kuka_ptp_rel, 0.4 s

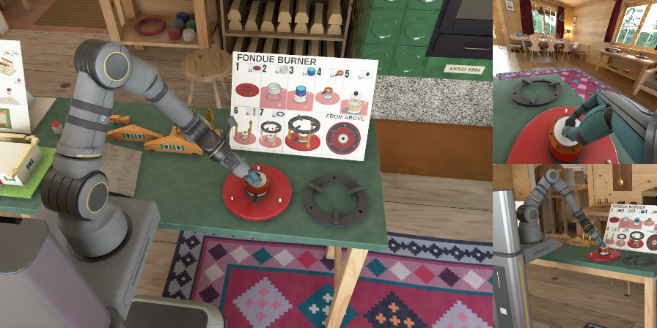R joints 12 37 -20 121 107 -39 15, 328 -321 76, 33 -48 -81, -82 -57 0, 5, tips 14 27 104, 13 52 105, 6 38 53. Torso joints 570. Base. Camera -402 -422 936, 66 12 -74, 14 -99 -3

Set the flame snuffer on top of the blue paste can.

PTP_REL {A1 0.03, A2 -0.28, A3 0.04, A4 0.04, A5 0.14, A6 -0.14, A7 -0.29}
GRIP(10.2)
SET_thumb({thumb_x -1.1, thumb_y -13.4, thumb_z 3.3})
SET_index({index_x -0.9, index_y 13.2, index_z 3.3})
